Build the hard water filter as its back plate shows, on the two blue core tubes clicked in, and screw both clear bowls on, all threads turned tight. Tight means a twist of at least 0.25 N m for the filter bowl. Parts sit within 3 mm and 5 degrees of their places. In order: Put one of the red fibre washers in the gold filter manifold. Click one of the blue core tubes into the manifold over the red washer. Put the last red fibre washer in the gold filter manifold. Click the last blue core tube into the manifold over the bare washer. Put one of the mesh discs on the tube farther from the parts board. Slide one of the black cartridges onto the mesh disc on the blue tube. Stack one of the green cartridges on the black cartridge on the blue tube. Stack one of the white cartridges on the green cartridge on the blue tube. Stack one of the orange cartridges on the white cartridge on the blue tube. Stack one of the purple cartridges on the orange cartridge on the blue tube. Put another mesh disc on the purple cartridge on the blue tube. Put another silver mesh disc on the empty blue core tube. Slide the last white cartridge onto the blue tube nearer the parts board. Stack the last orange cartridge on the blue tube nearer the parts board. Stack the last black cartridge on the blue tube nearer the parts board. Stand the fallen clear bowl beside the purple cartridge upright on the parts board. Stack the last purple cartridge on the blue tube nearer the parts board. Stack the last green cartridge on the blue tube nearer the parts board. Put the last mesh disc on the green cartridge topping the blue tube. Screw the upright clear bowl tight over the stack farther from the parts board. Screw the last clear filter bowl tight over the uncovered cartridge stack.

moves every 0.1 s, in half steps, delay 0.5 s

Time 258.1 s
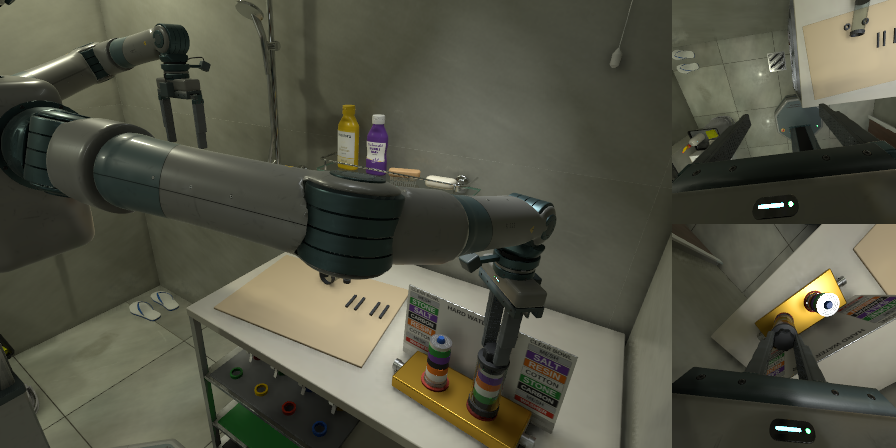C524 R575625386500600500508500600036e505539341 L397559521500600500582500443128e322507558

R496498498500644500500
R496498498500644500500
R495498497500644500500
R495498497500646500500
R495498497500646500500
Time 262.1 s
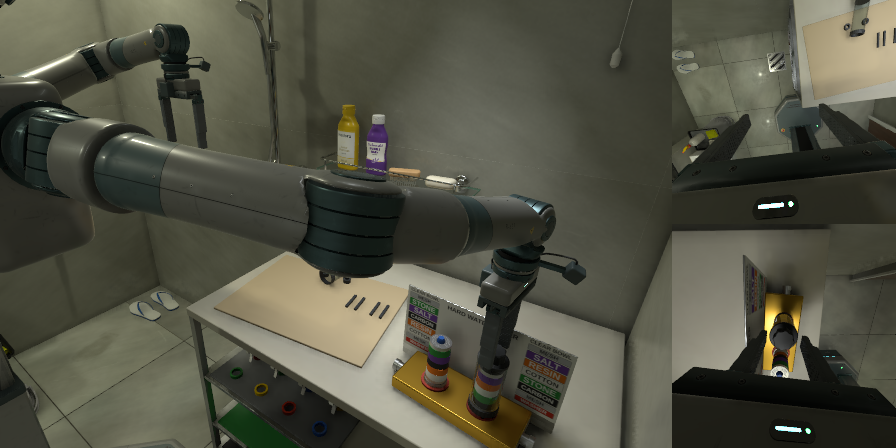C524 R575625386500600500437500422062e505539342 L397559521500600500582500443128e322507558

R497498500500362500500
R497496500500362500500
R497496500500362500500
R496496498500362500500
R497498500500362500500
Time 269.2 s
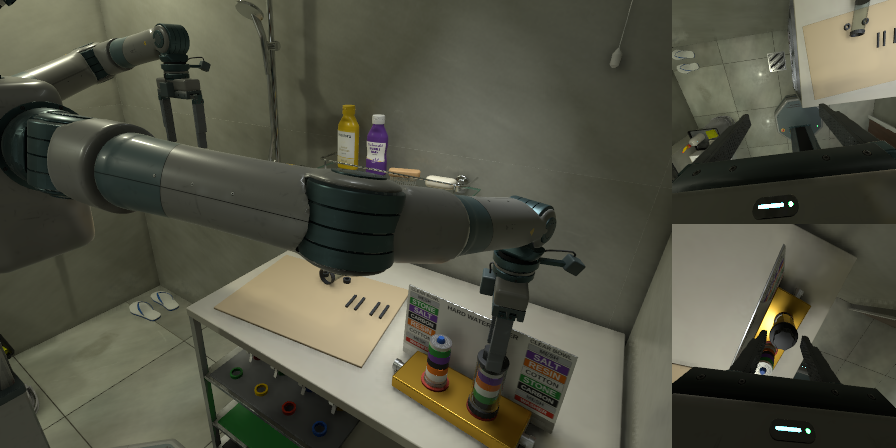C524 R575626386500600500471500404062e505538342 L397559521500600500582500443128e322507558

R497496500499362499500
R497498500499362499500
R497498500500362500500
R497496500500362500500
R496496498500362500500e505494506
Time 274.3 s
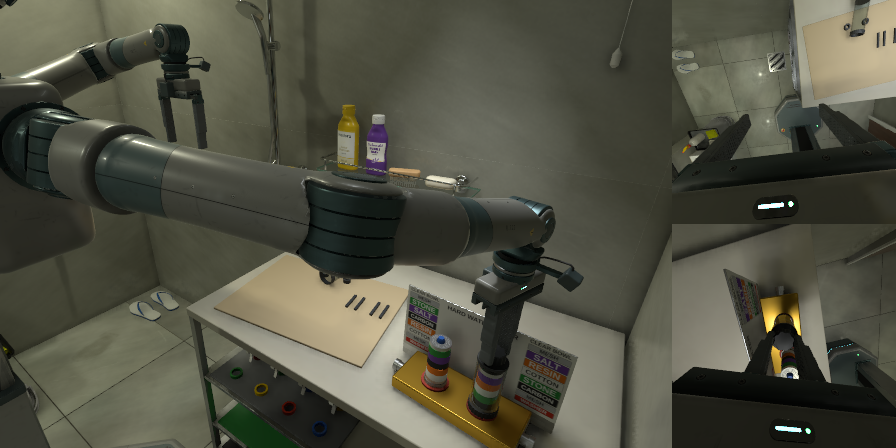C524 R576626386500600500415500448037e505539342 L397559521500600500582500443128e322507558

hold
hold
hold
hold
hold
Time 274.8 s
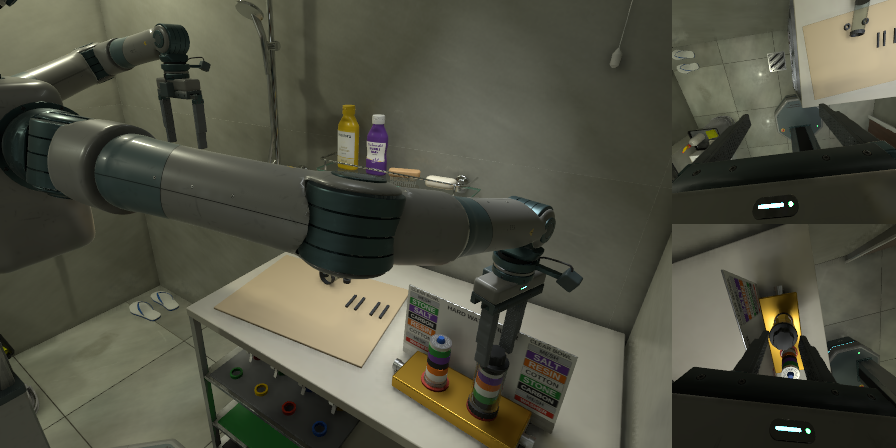C524 R575626386500600500414500450055e505539342 L397559521500600500582500443128e322507558

R496472498
R494444502500498500500
R486416523500490500500
R473406548499480499518
R458424580499468499500
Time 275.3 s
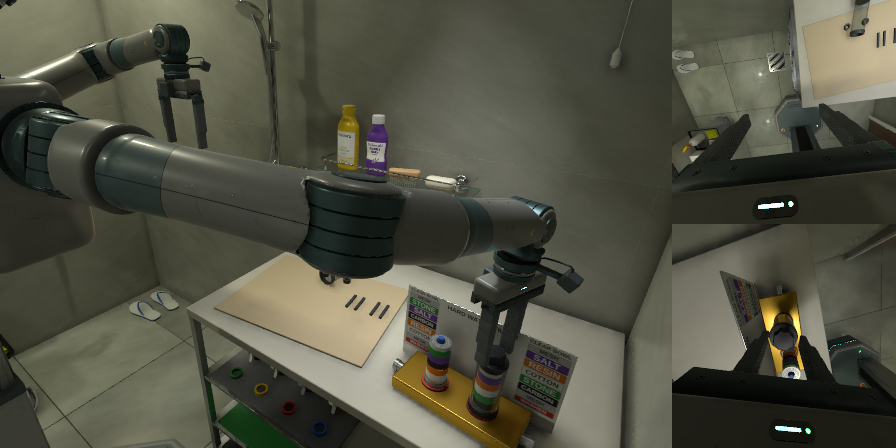C524 R575626386500600500413500450055e505539342 L397559521500600500582500443128e322507558

R448454605500460500500e515490529
R442480621500454500500e519498545
R439492627500450500500
R437496628500448500500
R436498626500450500500
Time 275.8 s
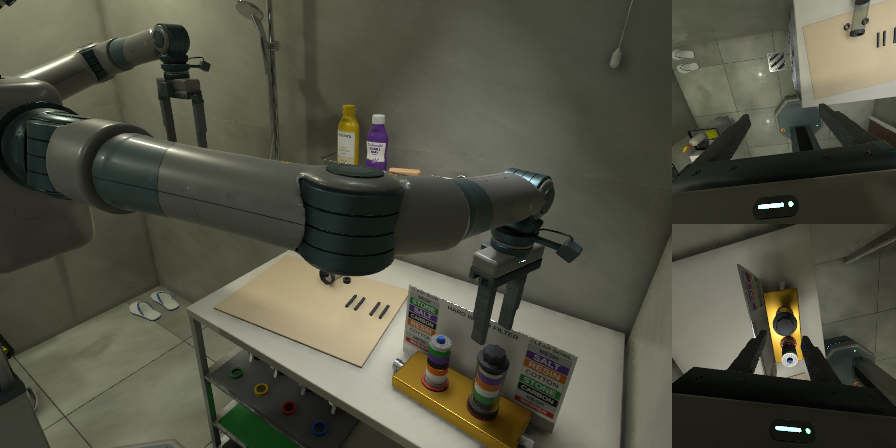C524 R573614391500600500417500445073e504537340 L397559521500600500582500443128e322507558

R436500626501450501500
R436500629501450501500
R437502628501450501500
R437506628500450500500e521510593
R436510626500448500500e518508596
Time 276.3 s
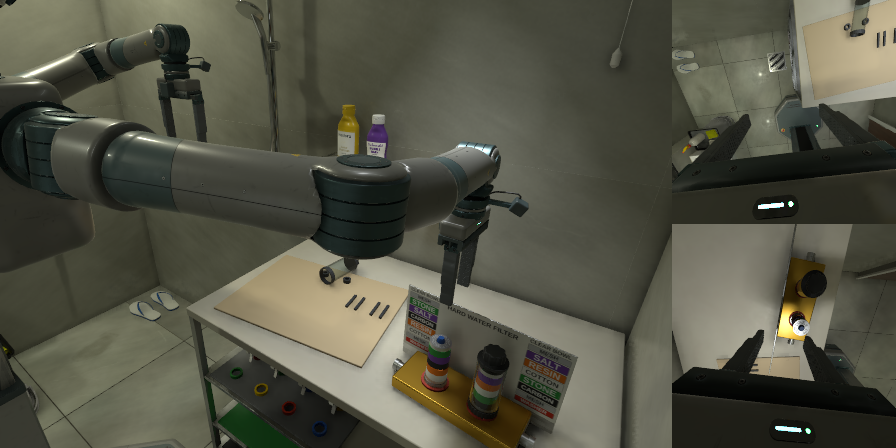C524 R562610416501600500440500420073e508536348 L397560521500600500582500443128e322507558

R436512626500448500500
R436514626500450500500
R437518628500450500500
R437522628500450500500
R437526628503450500500
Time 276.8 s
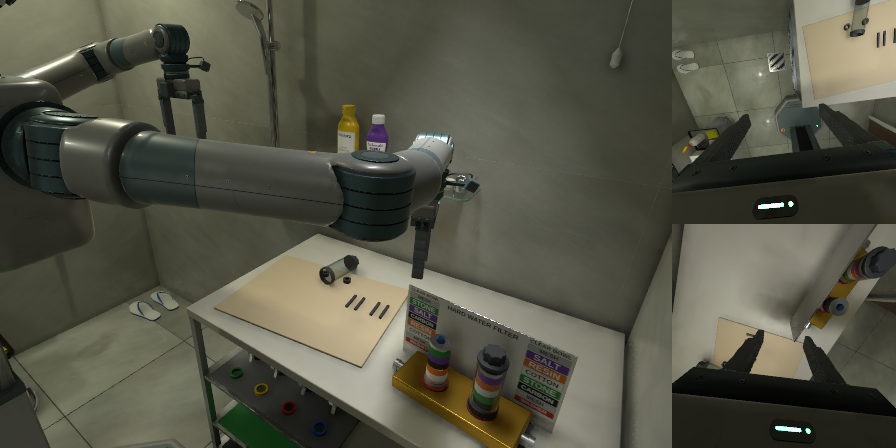C524 R549611442500600500472500404073e512539363 L397559521500600500582500443128e322507558

R436528626503450500500e493518619
R436530626501450499500e487518624
R437532628501450499500e481516629
R437534628501448499500
R437534628500448500500
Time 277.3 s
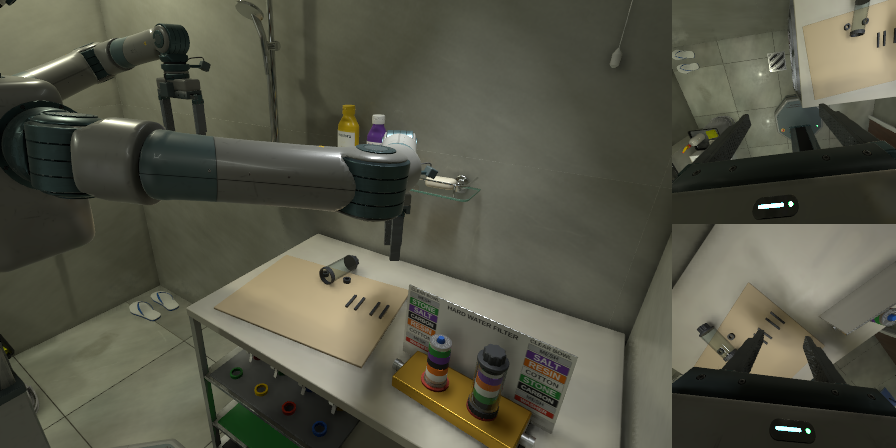C524 R536616471500600499511499401073e514543389 L397559521500600500582500443128e322507558

R436536626500450500500
R437544625501452499500
R440554620501454499500
R450574600501460499500
R460590576501470499500
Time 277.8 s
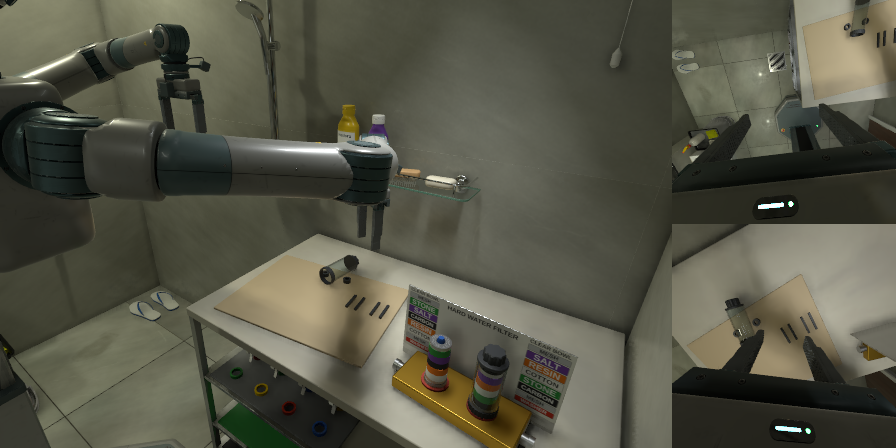C524 R524622495500600500543500410073e512545408 L397560521500600500582500443128e322507558

R476586545501480499500e454542562
R486568520
R495540507
R497522500
hold
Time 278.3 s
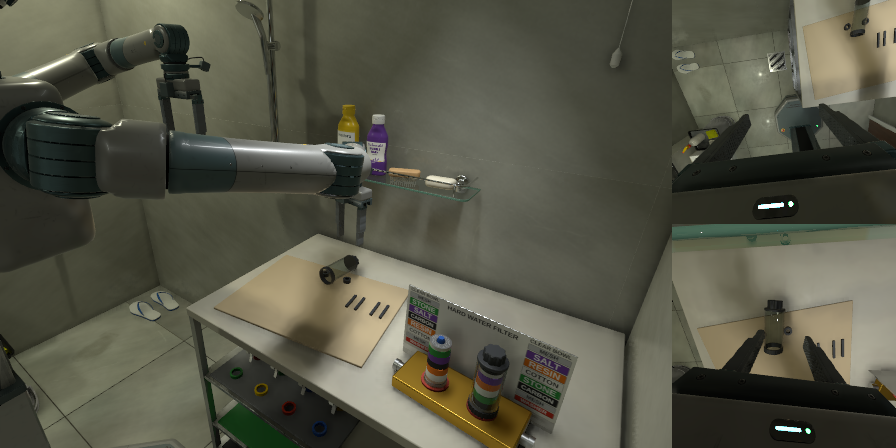C524 R512636521500600499571500430073e499554437 L397560521500600500582500443128e322507558

hold
hold
hold
hold
hold
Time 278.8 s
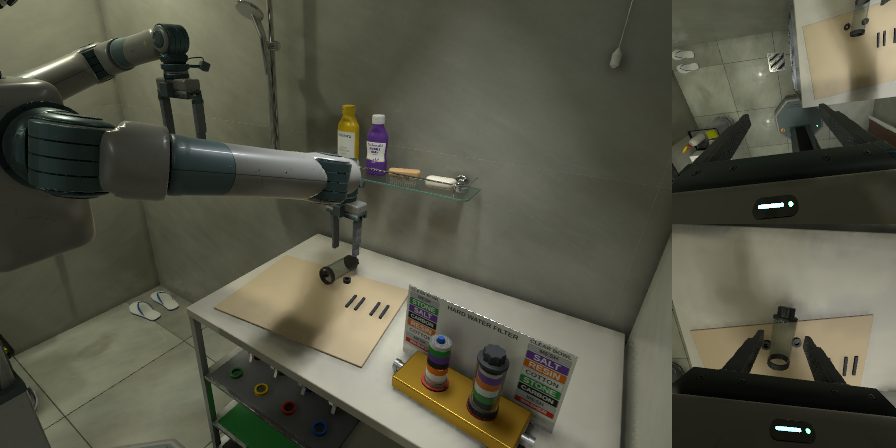C524 R511646523500600500574500433073e496558442 L397559521500600500582500443128e322507558

hold
R500498497
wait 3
R497514497
R497534497
R497550497
R497558497500502500500
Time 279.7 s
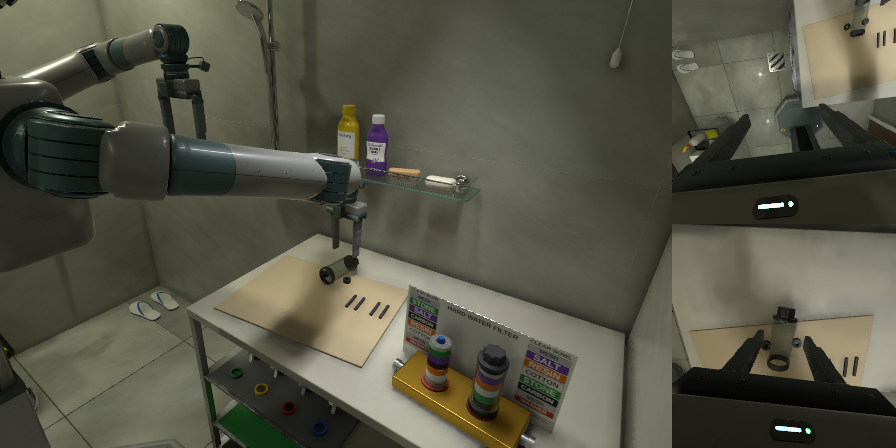C524 R511646523500600500574500433073e496558441 L397559521500600500582500443128e322507558

R497558497
R497552500
R496544498
R499536499
R497524497
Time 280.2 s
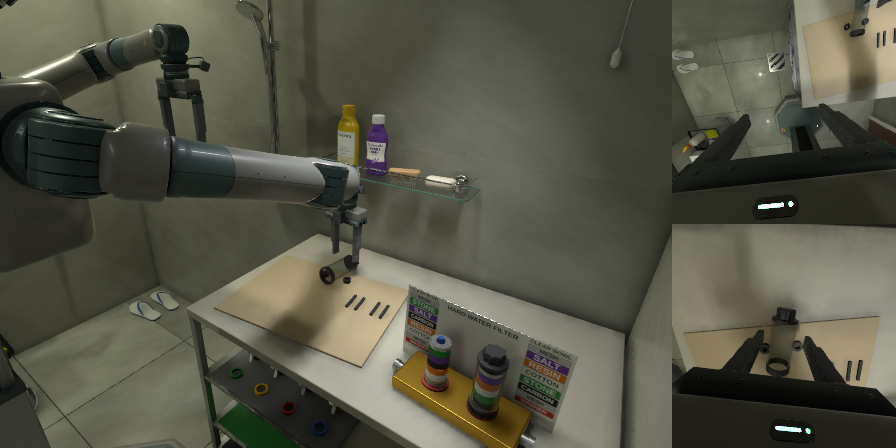C524 R511653523500600500574500433073e494562443 L397559521500600500582500443128e322507558

R497512497
hold
R500498497501500499474
hold
hold
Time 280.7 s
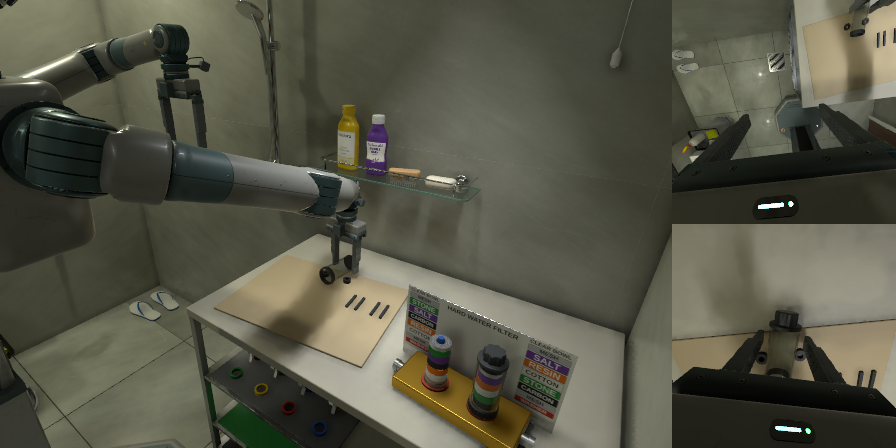C524 R511662523500600500573500432073e490568445 L397559521500600500582500443128e322507558

hold
hold
hold
R499474499500500500490
R499450496
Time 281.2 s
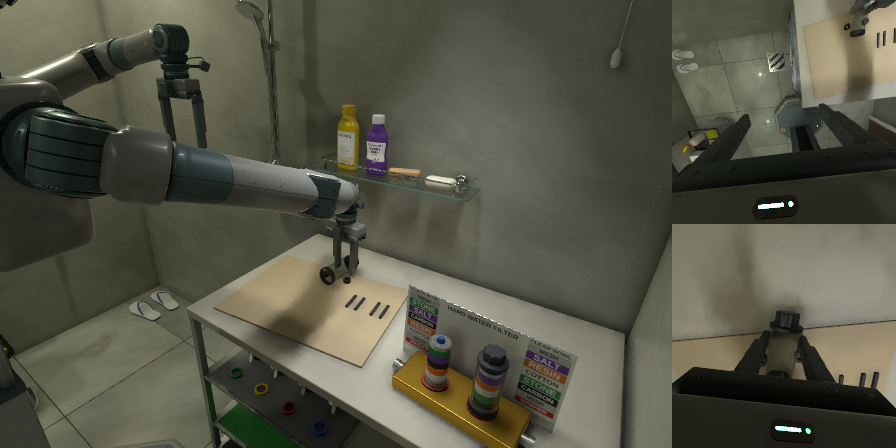C524 R511663523500600500573500432054e490568444 L397559521500600500582500443128e322507558

R497430484506498495500e539460460
R493426468513498488500
R492432451521496481500
R488444438527496476500
R487456428530494473500
R483460424534494472500
R482460422536494471500
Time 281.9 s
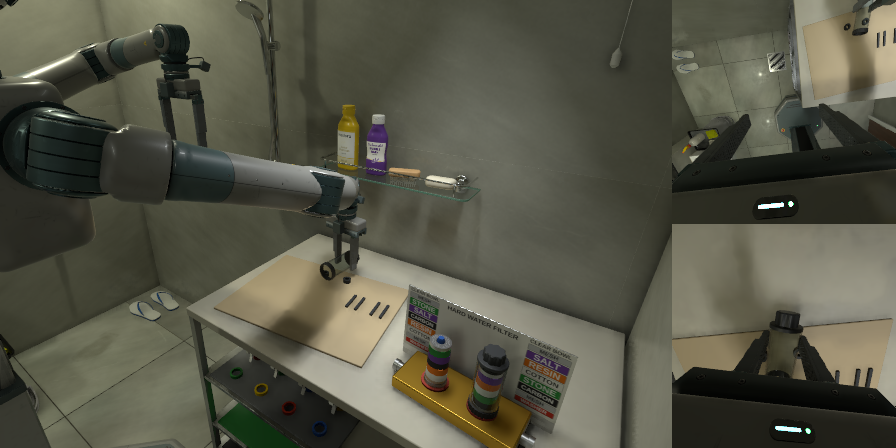C524 R511656522502600502574499432054e496563438 L397560521500600500582500443128e322507558

R481460421537492470500
R479460422539492471500
R481460424539492471500
R481462424539494471500e503512380
R482466422539494471500e496514384
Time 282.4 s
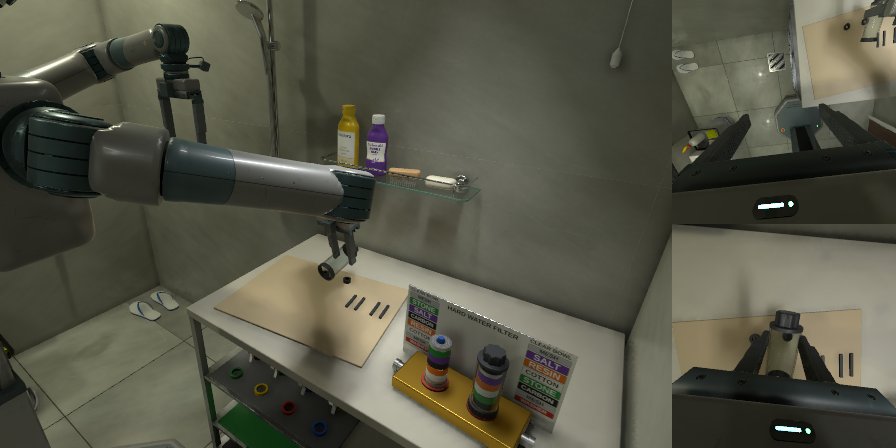C524 R510646511518596520576499434054e507559416 L397559521500600500582500443128e322507558

R482472422539494471500e490518386
R482476422539494471500e483522390
R479482422540494470500e478526394
R481486421540494470500e473526401
R479492419540492470500e472524408
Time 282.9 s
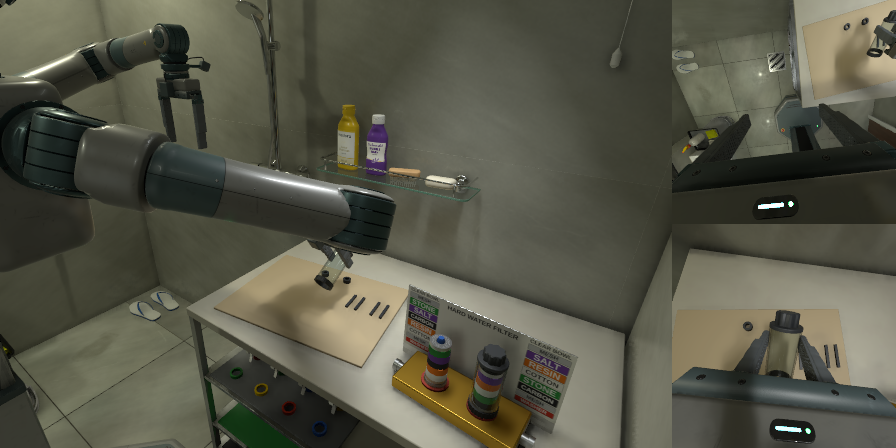C524 R507639495536582545579500438054e511560388 L397559521500600500582500443128e322507558

R479494419540492470500
R477496419541492471500
R477496419541494471500
R475496418541494471500
R472496418541492471500
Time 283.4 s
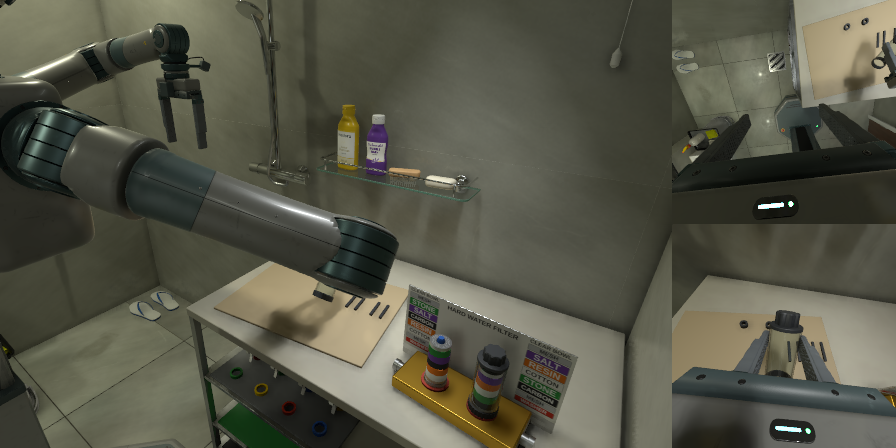C524 R504635479548557566581500441054e508564365 L397559521500600500582500443128e322507558

R474500422538492474500
R476510431534494478500e479536489
R480522448528496483500
R485536468
R491540484509498495500
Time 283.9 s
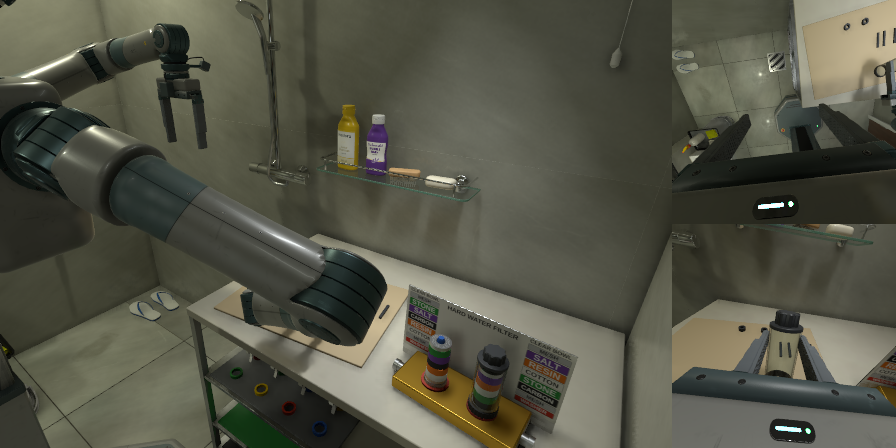C524 R500635460554523581583500445054e501570348 L397559521500600500582500443128e322507558

R495536494
R497524497
R497512500
hold
hold
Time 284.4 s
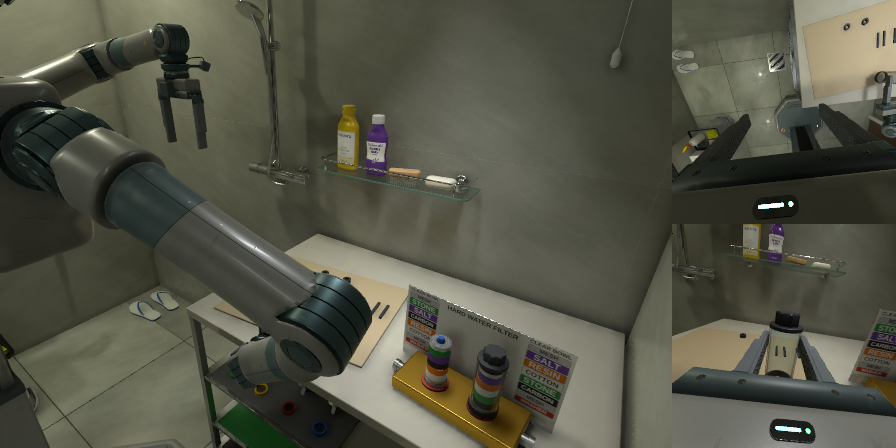C524 R496639449552500585585500448054e497576347 L397559521500600500582500443128e322507558

hold
R497504500
R497500500500500500524
hold
R497498500
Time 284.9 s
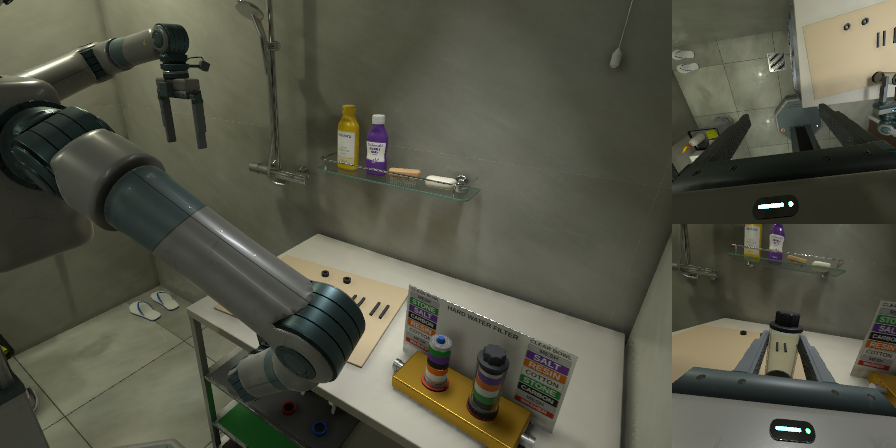C524 R496643448552498586586500448054e496580348 L397559521500600500582500443128e322507558

hold
R496494498499500499500
R497496500493500504500
R499500501485500508500
R503502503475500514500
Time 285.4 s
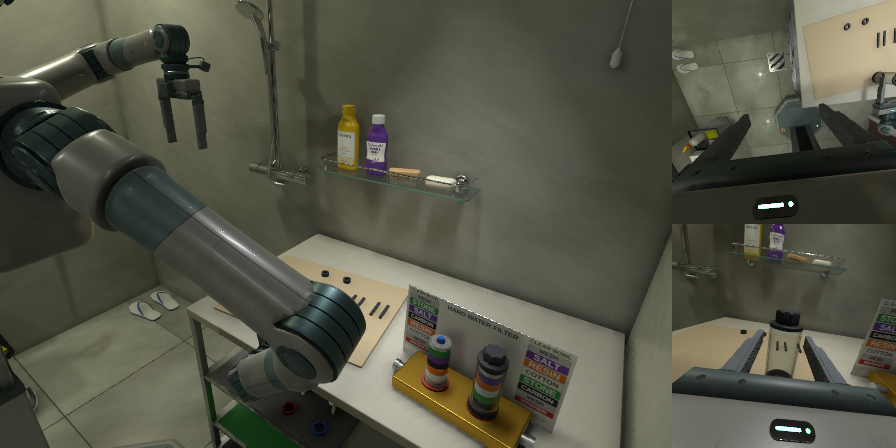C524 R496643448552499586586500448078e496580348 L397560521500600500582500443128e322507558

R503504503466500519500
R501502501460500525500
R499504501459500526500
R497502503459500526500
R496502501459498526500
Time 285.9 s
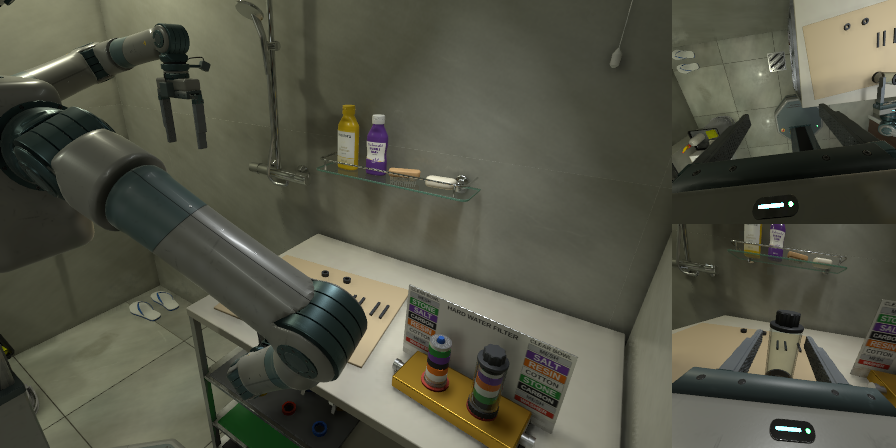C524 R496643448552504585586500448078e497577346 L397559521500600500582500443128e322507558

R496502501457498527500
R496500498457498527500
R496498498457498527500
R495496497459496526500
R493494495459496526500
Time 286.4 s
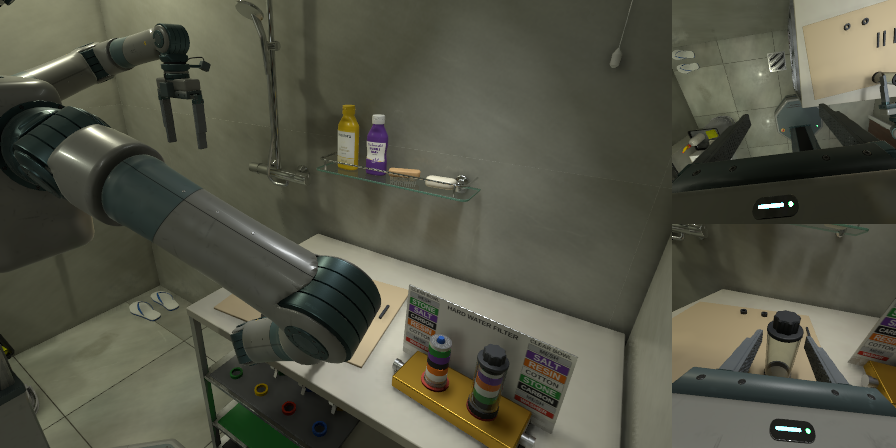C524 R497645449549535580585499448078e500564342 L397559521500600500582500443128e322507558

R490492495457494524500e517460517
R490486495457492524500
R489480494457488524500
R489470491456484523500
R488464489458482522500
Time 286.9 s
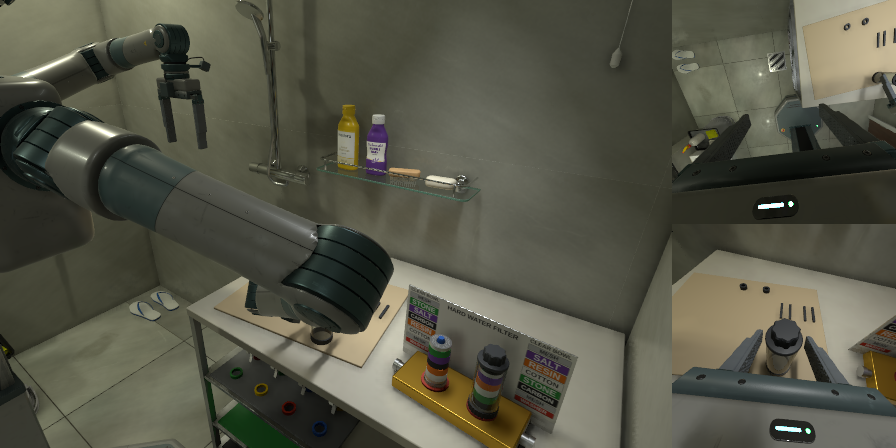C524 R497645449540563567586500449078e502555341 L397559521500600500582500443128e322507558

R487458488459478520500
R487458488458478519500
R487456488459476517500
R487456488458476516500
R489456488459478515500
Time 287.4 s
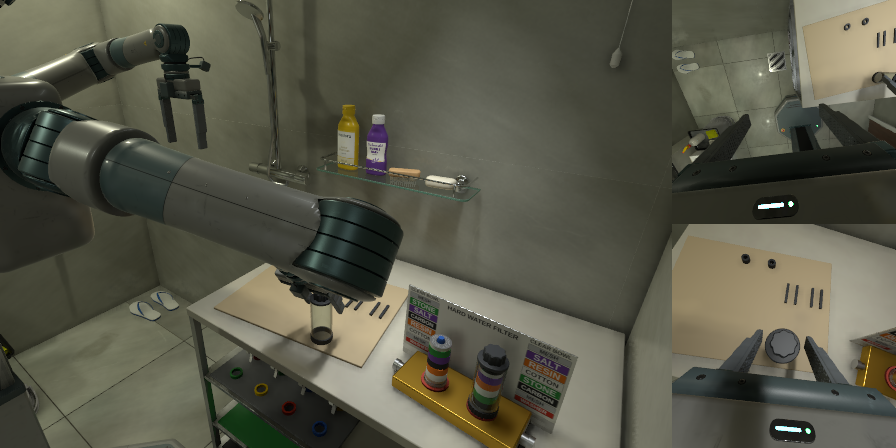C524 R496642448524585546589499454078e505548345 L397559521500600500582500443128e322507558

R491456490461480510500
R491462490468484509500
R492472491476488506478
R495482494
R497490497493496501500
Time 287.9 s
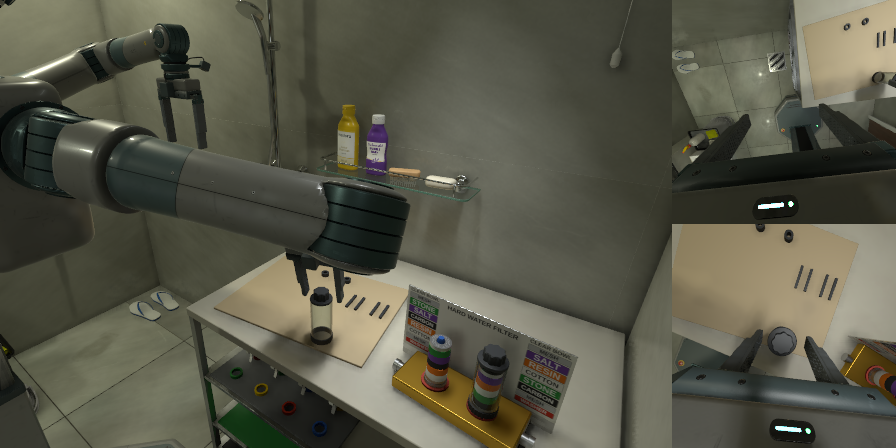C524 R495634446508597522595500469078e508544352 L397559521500600500582500443128e322507558

hold
hold
hold
hold
hold
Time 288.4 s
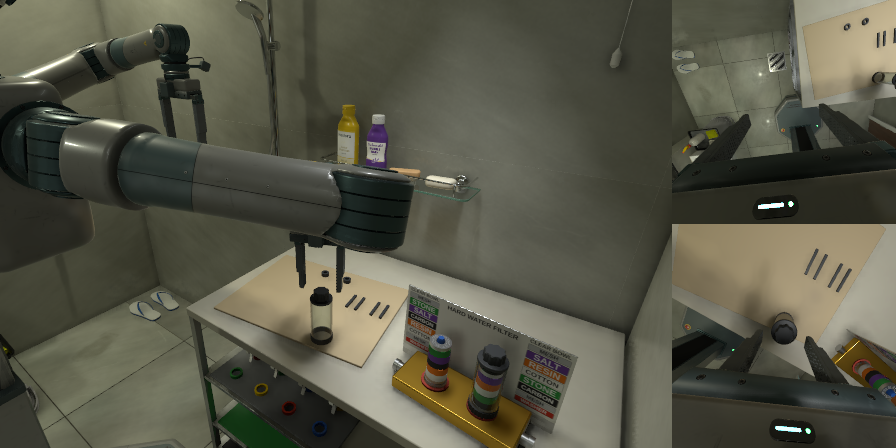C524 R494627444500600501598500480078e511542362 L397559521500600500582500443128e322507558

hold
hold
hold
hold
R496498501
hold
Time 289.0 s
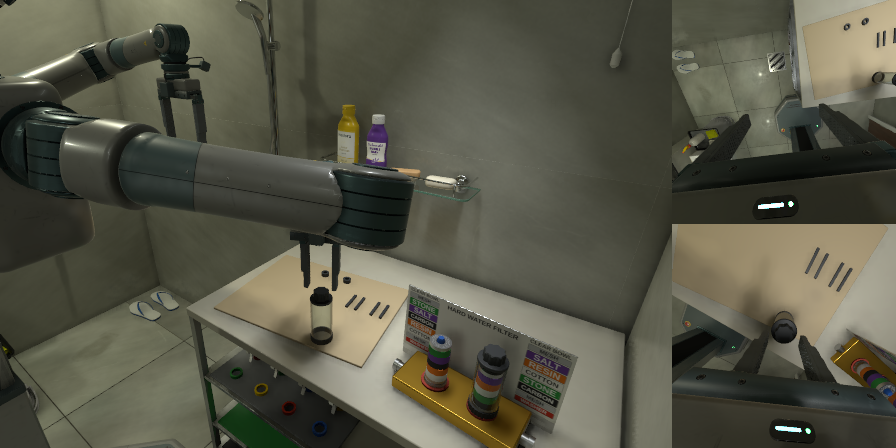C524 R494627444500600500598500481056e512542362 L397559521500600500582500443128e322507558

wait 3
R497502500500494500500
R497506503500488500500
R498514504500480500500
R497518505500476500500
R498522504499474499500
R497524503499474499500e503504516
R497522500500478500500
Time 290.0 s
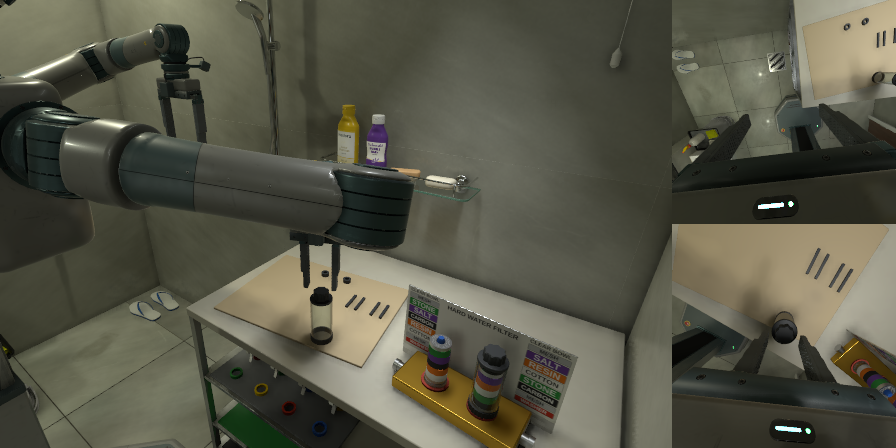C524 R494627444500600500598500482056e512543363 L397559521500600500582500443128e322507558

R497516500500484500500
R497508500501490499500
R497504500
hold
R497498500500500500460
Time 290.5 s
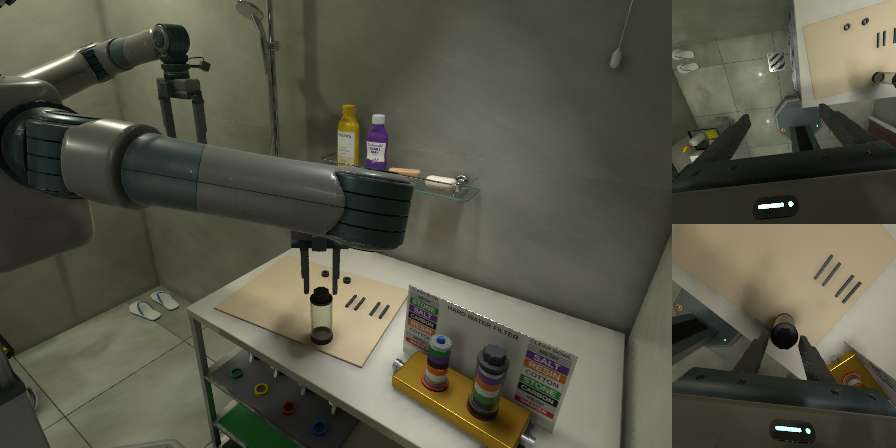C524 R494632445500600500600500501056e512544365 L397559521500600500582500443128e322507558

R497498500500500500460
R497498500500500500460
R497498500500500500490
R497498500500500500490
R497498500500500500490
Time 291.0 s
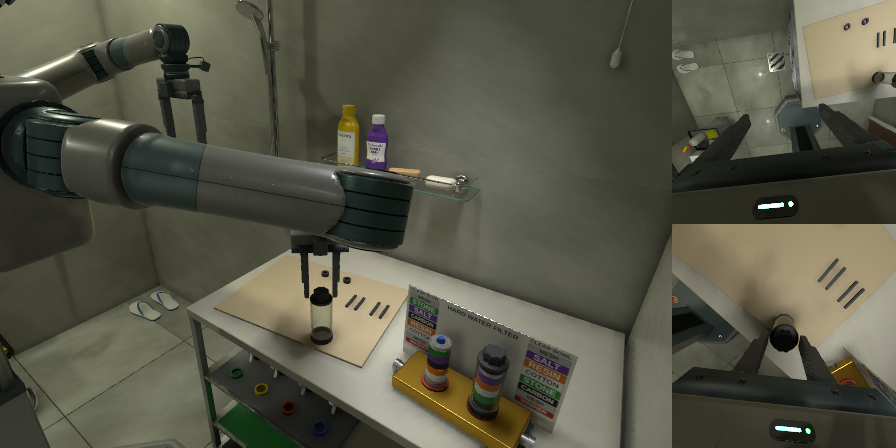C524 R494634445500600500600500505056e512544365 L397559521500600500582500443128e322507558

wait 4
R499474499500498500500
R502448496500494500500
R513416488500484500500
R522400480500472500500
R533406474500462500500
R537424470500454500500
R542444469499452499500
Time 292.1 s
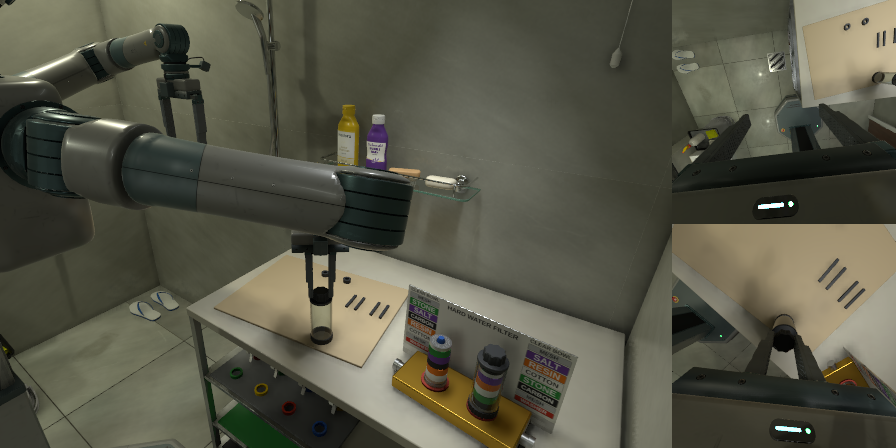C524 R494632445500600500600500506036e512543364 L397560521500600500582500443128e322507558

R542458469499452499500
R543468467499452499500
R540472467500452500500
R542476466500450500500
R540478467501450499500
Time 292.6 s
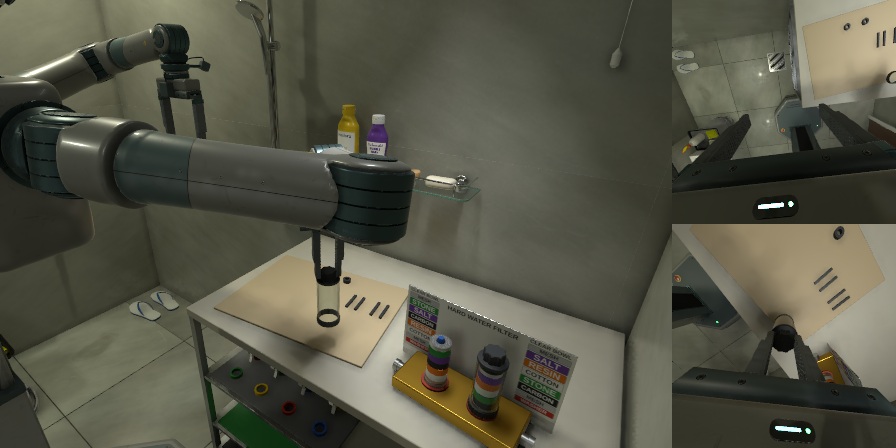C524 R499616442500600500597500525036e511538358 L397559521500600500582500443128e322507558

R543478467501450499500
R542480469500452497500
R542480469499452499500
R542480469499452499500
R542478469500452500500
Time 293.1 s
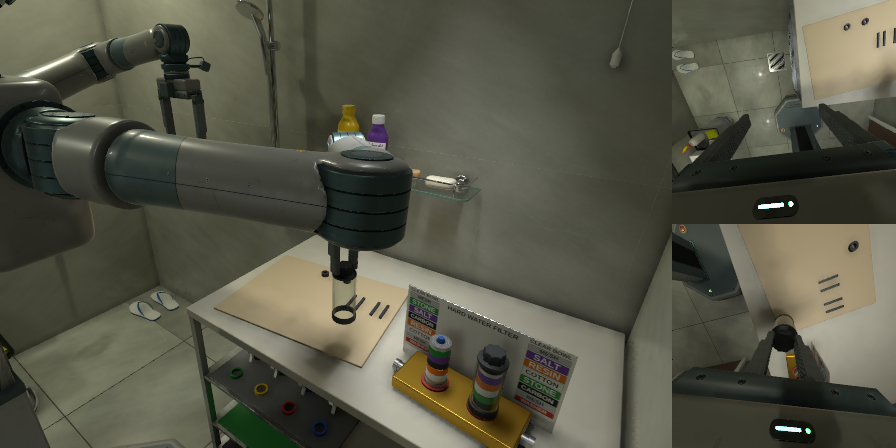C524 R509609434500600500580500559036e508535349 L397559521500600500582500443128e322507558

R542478466500450500500
R540478467500450500500
R540480467499450499500
R542480469499452499500
R542480469499452499500
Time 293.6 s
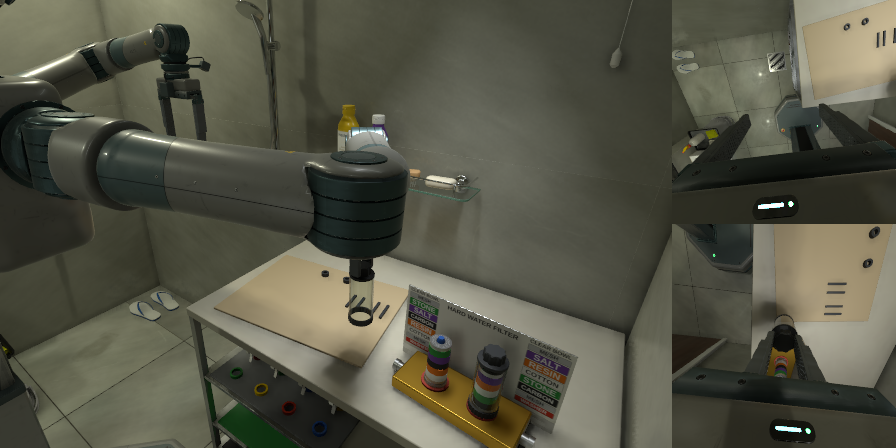C524 R518606428500600500555500583036e506534343 L397559521500600500582500443128e322507558

R543478467501452499500
R542478466501450499500
R542478466500450500500
R540478467499452499500
R539480471499454499500
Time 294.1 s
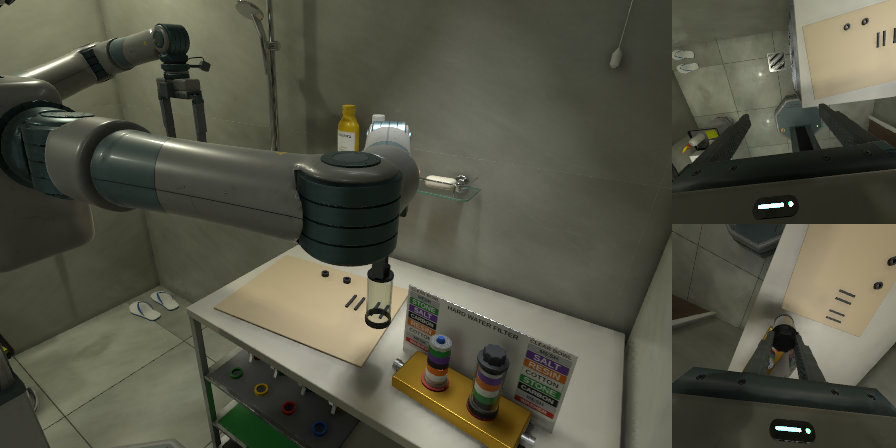C524 R526602422500600500526500596036e504534340 L397559521500600500582500443128e322507558

R537480472500456500500
R528484478500464500500
R519488483500474500500
R511492488500484497500
hold
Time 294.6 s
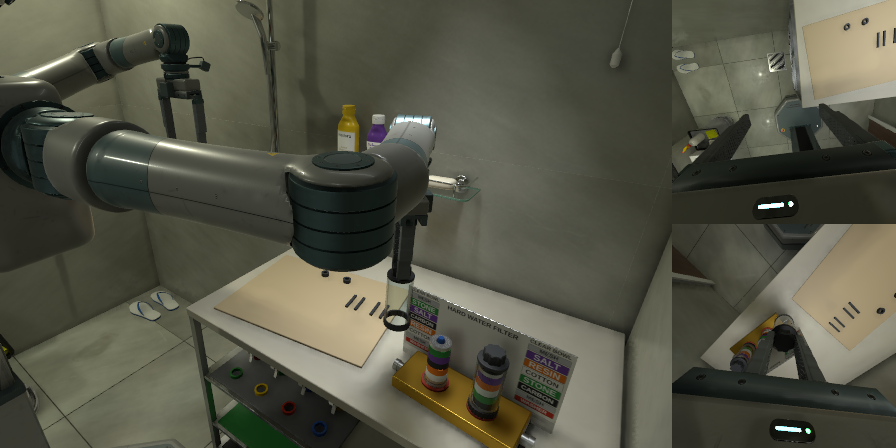C524 R537598415500600500489500599036e502533336 L397559521500600500582500443128e322507558

hold
hold
R497496500
hold
hold
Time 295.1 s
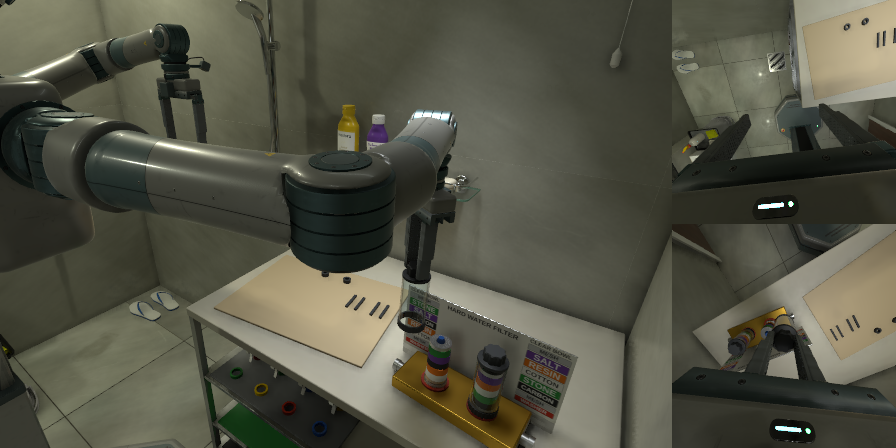C524 R542596411500600500468500595036e502533335 L397559521500600500582500443128e322507558

hold
R497496500501500501500
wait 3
R512496489
R530496479
R549496470
R557498465499500499500
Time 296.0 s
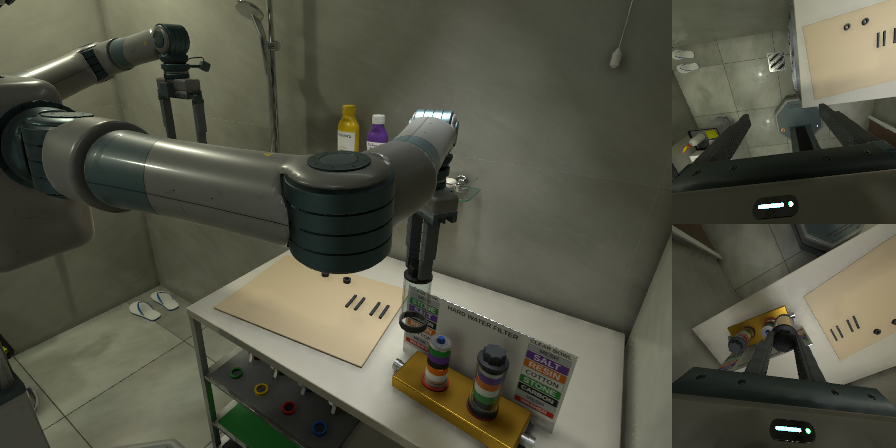C524 R542596411500600501467500594036e502533335 L397559521500600500582500443128e322507558

R556498467
R544500472
R527510482
R510524491
R502536496
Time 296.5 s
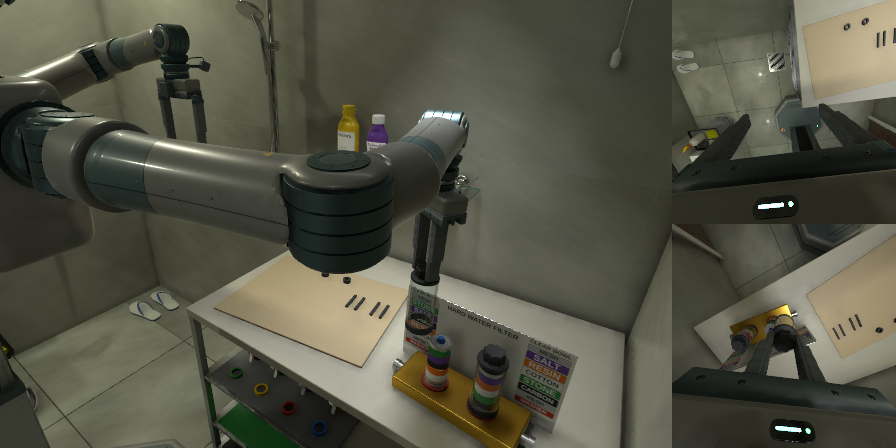C524 R548596408500600501467499594036e502533336 L397559521500600500582500443128e322507558

R499542499
R497544500
R497540500
R497528500
hold
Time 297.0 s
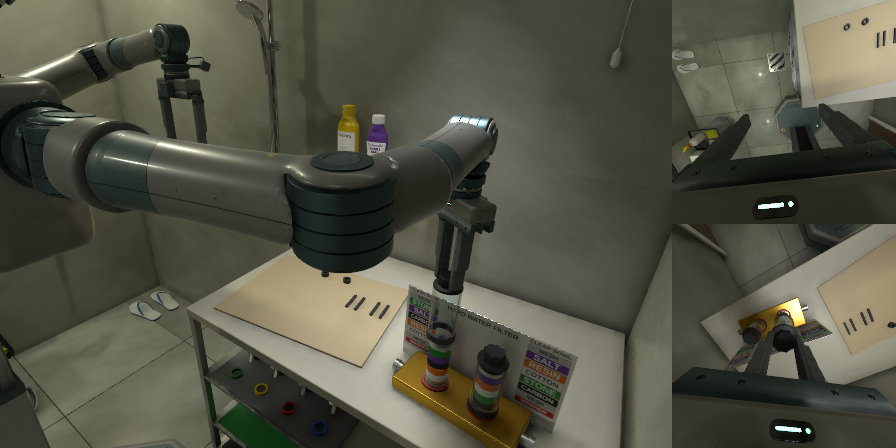C524 R555599403500600500467500594036e502533336 L397559521500600500582500443128e322507558

hold
hold
hold
R496514498
R497532500
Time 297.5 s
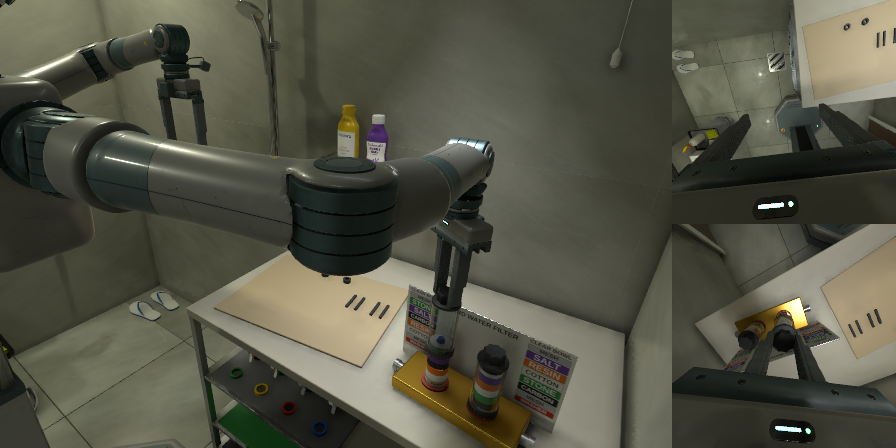C524 R556607403500600500467500594036e502534336 L397559521500600500582500443128e322507558

R497542500
R497540500
R497524500
hold
R496502498
hold
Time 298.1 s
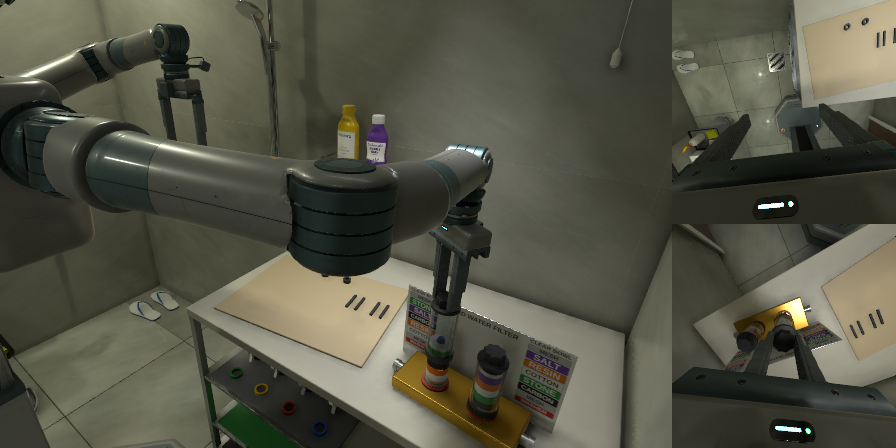C524 R556611403500600500467500594036e503535337 L397559521500600500582500443128e322507558

hold
R497496500
R497504500
R497518500
R497532500
